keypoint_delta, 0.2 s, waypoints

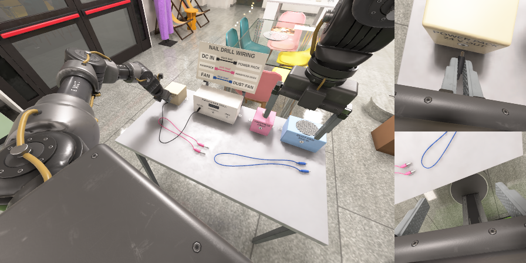R 231 273 257, 0 100 0, 81 0 -58, 110. L -183 599 753, 23 87 44, 89 0 -46, 11. Camera 1475, 0 77 64, 100 0 0

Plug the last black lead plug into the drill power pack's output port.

R500500500 L500499501491501505509501496
